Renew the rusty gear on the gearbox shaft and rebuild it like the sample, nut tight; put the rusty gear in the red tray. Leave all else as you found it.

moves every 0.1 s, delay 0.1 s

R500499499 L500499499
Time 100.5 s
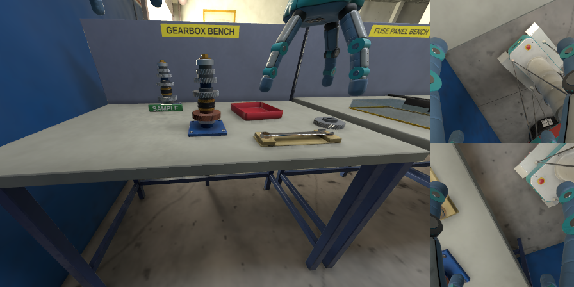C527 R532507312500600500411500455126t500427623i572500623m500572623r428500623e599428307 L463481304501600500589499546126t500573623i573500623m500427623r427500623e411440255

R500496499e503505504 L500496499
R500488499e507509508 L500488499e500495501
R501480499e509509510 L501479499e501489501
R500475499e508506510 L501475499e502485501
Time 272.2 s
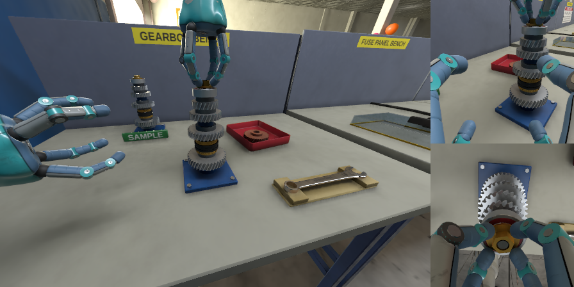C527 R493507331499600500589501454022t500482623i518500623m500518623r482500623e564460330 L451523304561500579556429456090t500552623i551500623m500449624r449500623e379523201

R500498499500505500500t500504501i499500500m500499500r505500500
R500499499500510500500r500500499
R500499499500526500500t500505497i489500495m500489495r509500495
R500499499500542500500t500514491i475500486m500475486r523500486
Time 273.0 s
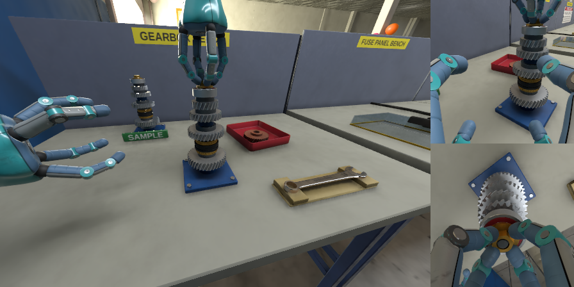C527 R493507331500600500523500403015t500486622i518500624m500515623r488500621e564457329 L451523304561500579556429456090t500552623i551500623m500449624r449500623e379523201

R501499499499553500500t500520487i465500475m500471479r527500480
R501499499500553500500r528500480
R501499499501552500500i464500473m500470478r528500479
R501499499501553500500t500522484i462500469m500467474r531500475e502491498
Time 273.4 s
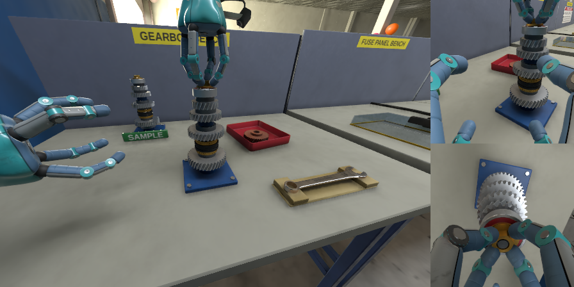C528 R493507331501600500458500409015t500486622i518500624m500515623r488500621e564456329 L451523304561500579556429456090t500552623i551500623m500449624r449500623e379523201

R501499499500552501500t500524483i460500467m500466472r532500473
R500499499500548501500
R500499498501530500500m500465472
R499498497501513500500
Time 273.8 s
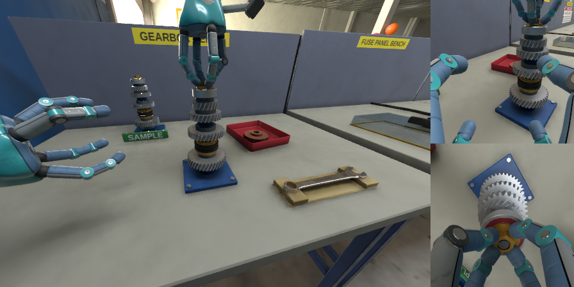C528 R493507331500600499407500462014t500487621i519500624m500515623r489500621e564453328 L451523304561500579556429456090t500552623i551500623m500449624r449500623e379523201

hold
Rt500522485
Rt500517489i466499476m501472480r525499482
Rt500506497i487500494m500489495r509500495
Rt500499500i501500500m500501500r499500500
R499497497t500498500i502500500m500502500r498500500
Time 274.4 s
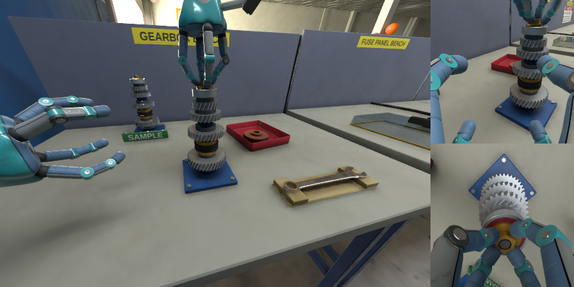C528 R493507331501600499404501472015t500486622i520500625m500515623r488500621e564453328 L451523304561500579556429456090t500552623i551500623m500449624r449500623e379523201

R500495497t500498499i504500500m500503500r497500500
R501488498501499501500t500498499i506500500m500504500r497500500
R501481499501498501500t500487500i511500499m500512500r486500501
R504478499500493500500i508500498m500512500
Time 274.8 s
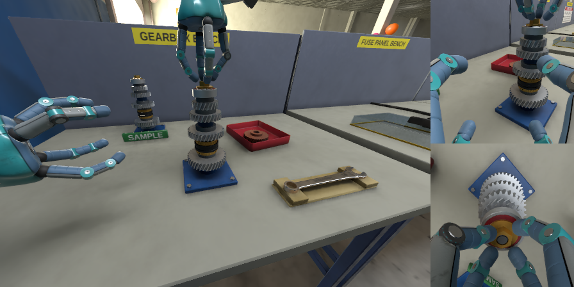C527 R493504331500600500404500472022t500483621i524500625m500519623r484500621e565452328 L451523304561500579556429456090t500552623i551500623m500449624r449500623e379523201

R509480498500487500500t500490501
R516488498500478500500t500496501i502500499r494500501
R522494498500469500500
R525499498500463500500
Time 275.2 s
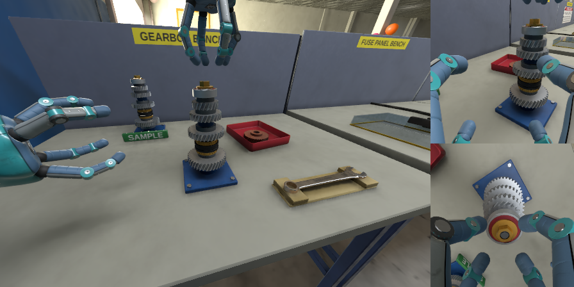C527 R498498330500600500414500449045t500471623i530500623m500529623r472500623e568449327 L451523304561500579556429456090t500552623i551500623m500449624r449500623e379523201

R526500498500460500500
R528501498500459500500r499500500
R528501498500458500500
R527502498500458501500
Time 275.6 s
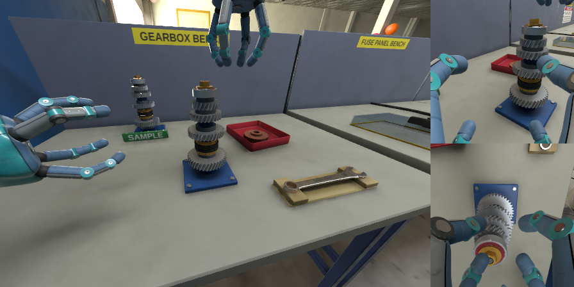C527 R509498330500600500457500410046t500470623i530500623m500530623r471500623e579452326 L451523304561500579556429456090t500552623i551500623m500449624r449500623e379523201

R526504497500458501500
R525507498501457500500
R522511498501457500500e521505493
R518516498500457500500
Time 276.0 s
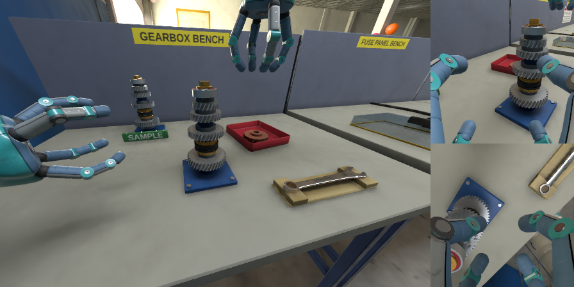C527 R520501329500600500518501402046t500470623i530500623m500530623r470500623e590455324 L451523304561500579556429456090t500552623i551500623m500449624r449500623e379523201

R516520498500458500500
R515522499500458500500
R515522499500458500500
R514522499501458501500
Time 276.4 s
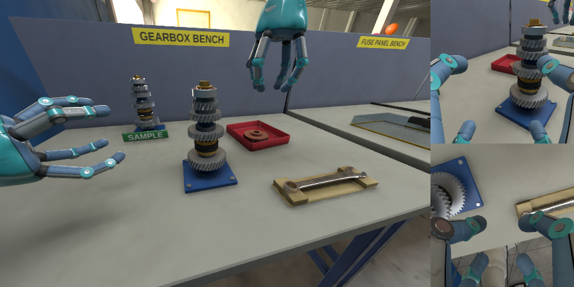C527 R527510329500600500572500431046t500470623i530500623m500530623r470500623e597459322 L451523304561500579556429456090t500552623i551500623m500449624r449500623e379523201

R514522498501458501500
R514522498500459500500e512507494
R514523498500458500500e511506494
R514523498500458500500e511507494
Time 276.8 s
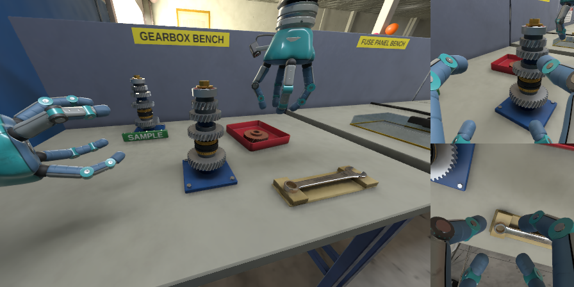C527 R533520328500600500599500485046t500470623i530500623m500530623r470500623e603463319 L451523304561500579556429456090t500552623i551500623m500449624r449500623e379523201

R515523498501458500500e513507493
R515523499501458500500
R514522499500459500500
R513521499500460500500
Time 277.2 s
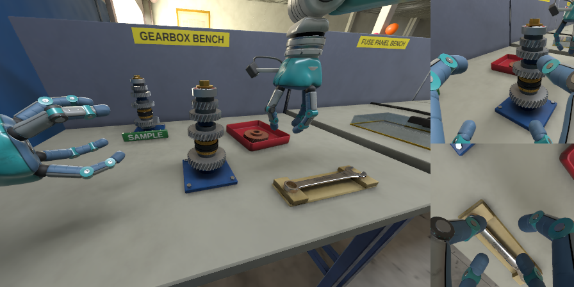C527 R539530328500600500589500545046t500470623i530500623m500530623r470500623e608466316 L451523304561500579556429456090t500552623i551500623m500449624r449500623e379523201

R512519499500464501500
R509513499500473501500
R506508499500482500500
R503503499
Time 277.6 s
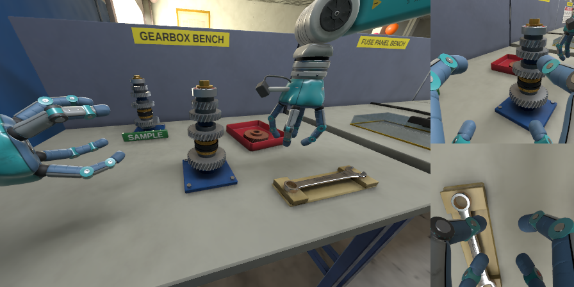C527 R543538328499600500559500581046t500470623i530500623m500530623r470500623e612468314 L451523304561500579556429456090t500552623i551500623m500449624r449500623e379523201

R501500499500498500500
R500499499
hold
B499500501
B490500505
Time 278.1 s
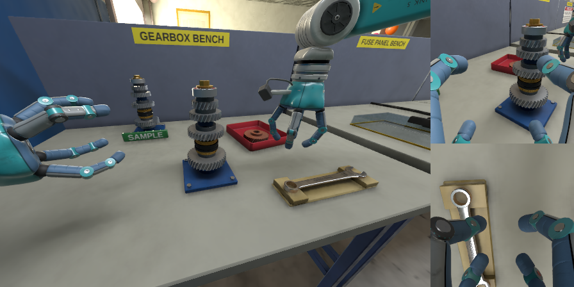C527 R544539328500600500555500583046t500470623i530500623m500530623r470500623e612469314 L451523304561500579556429456090t500552623i551500623m500449624r449500623e379523201

B475500513
B463500520
B459500522
B463500523
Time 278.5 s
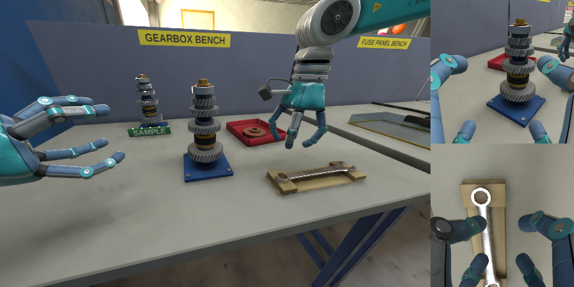C527 R544539328500600500555500583046t500470623i530500623m500530623r470500623e612469314 L451522304561499579556430456090t500552623i551500623m500449624r449500623e379523202

B477501518
hold
hold
hold
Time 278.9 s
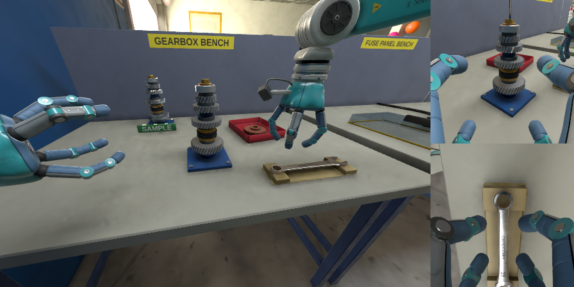C527 R543539328500600500555500583046t500470623i530500623m500530623r470500623e612469314 L451523304561499579556430456090t500552623i551500623m500449624r449500623e379523202

hold
hold
hold
hold
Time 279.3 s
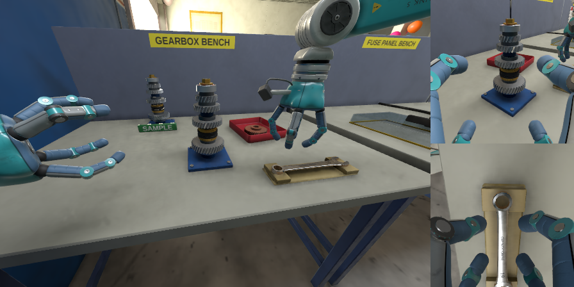C527 R543539328500600500555500583046t500470623i530500623m500530623r470500623e612469314 L451523304561500579556430456090t500552623i551500623m500449624r449500623e379523202

R506503500t500503499i496500499m500496499r504500499 B500500500
R514507501t500512496i484500494m500484494r517500494
R523514504t500504499i494500499m500494499r506500499
R529518506t500512495i483500493m500483493r517500493
